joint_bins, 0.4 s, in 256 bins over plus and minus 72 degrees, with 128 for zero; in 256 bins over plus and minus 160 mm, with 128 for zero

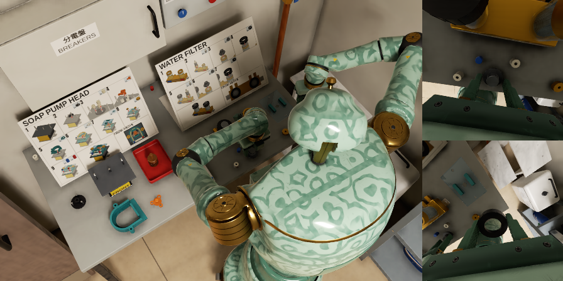R joints 106 59 -125 119 -119 77 -124, 382 -288 140, -2 0 -100, -31 -95 0, 56. L joints 62 5 -92 88 89 -102 118, 360 -42 35, 0 0 -100, 0 -100 0, 46. Torso joints 378. Base. Camera -229 424 1502, 42 -21 -88, -49 -87 -2

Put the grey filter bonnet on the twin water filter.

128 128 128 128 128 128 128 107 126 128 128 126 126 130 126 108 128 128 128 128
